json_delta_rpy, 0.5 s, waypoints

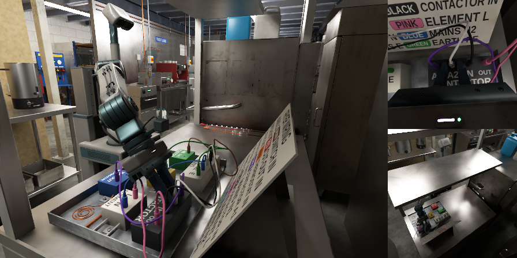R 651 -478 79, 59 1 -81, 2 -100 0, 20. Base. Camera 865 -839 356, -39 88 -28, 91 41 1

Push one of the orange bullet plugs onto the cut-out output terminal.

{"arm": {"position": {"x": -43.0, "y": 15.5, "z": 95.3}, "rotation": {"roll": 0.6, "pitch": 8.6, "yaw": 0.0}}}
